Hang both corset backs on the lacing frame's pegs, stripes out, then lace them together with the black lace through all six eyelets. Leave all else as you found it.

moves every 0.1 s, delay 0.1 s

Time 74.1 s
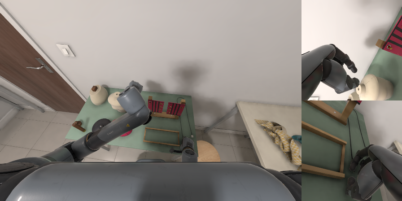C556 R559695287500600500547500588005t517531607i525561609m506544575r487540567e605602213 L478612336458587525468512406004t517468624i525439625m506456574r487460566e422616262 E500556

R500500500
hold
hold
hold
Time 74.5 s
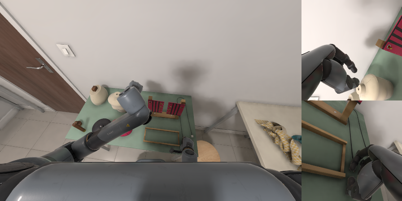C556 R559696287500600500547500588005t517531607i525561609m506544575r487540567e605602213 L478612336458587525468512406004t517468624i525439625m506456574r487460566e422616261 E500556

hold
hold
R507500501
R513500502i500500501
R513500501
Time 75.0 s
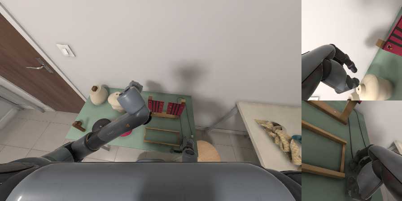C556 R561695287500600500547500588005t517531607i525561609m506544575r487540567e607601213 L478612336458587525468512406004t517468624i525439625m506456574r487460566e422616262 E500556

R509499501500501500500
R505494500500508500500
R502487500500515500500i500500499
R504482502500518500500e492505493
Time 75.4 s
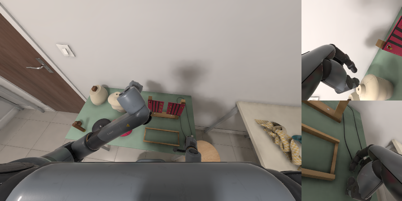C556 R564694287500600500554500584005t517531607i525561610m506544575r487540567e605601211 L478612336458587525468512406004t517468624i525439625m506456574r487460566e422616261 E500556

R508482504500521500500e490507495
R507489503500533499500e472519494
R503496501499546499500e451532496
R499499500499553499500e441536502
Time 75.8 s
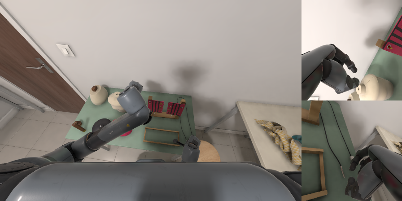C556 R567688289500600501583500555005t517531608i525561609m506544575r487540567e594608208 L478612336458587525468512406004t517468624i525439625m506456574r487460566e422616261 E500556

R497500500500553499500
R498500500500549499500
R499500500499543499500e454518516
R499501499499525499500
